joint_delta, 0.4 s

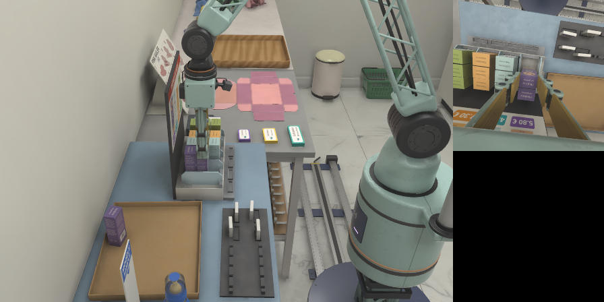R joints 5 23 121 0 36 -4, 638 -51 166, 0 0 -100, 0 100 0, 44. Torso joints 63. Camera 556 1067 914, 1 -83 -56, -100 -1 0

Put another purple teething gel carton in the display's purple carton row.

R500499500500501500515
